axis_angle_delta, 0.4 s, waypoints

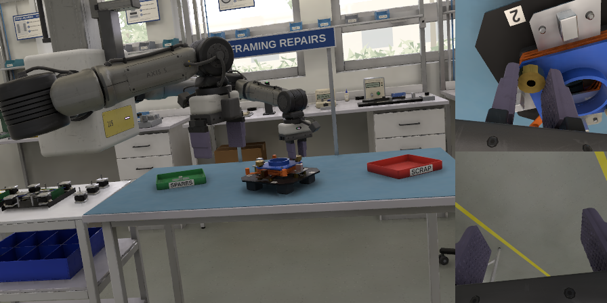R 470 -400 257, 0 0 -100, 47 88 0, 94. L 575 245 102, 0 0 -100, -86 -51 0, 26. Base. Camera 677 -1312 412, -21 96 -18, 98 19 -12

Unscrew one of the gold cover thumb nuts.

right position: 0.0 0.0 0.0
left position: 0.0 0.0 0.2; rotation: 0.00 0.03 -1.00 0.5; gripper: 4.1
base: 0.0 0.0 0.0
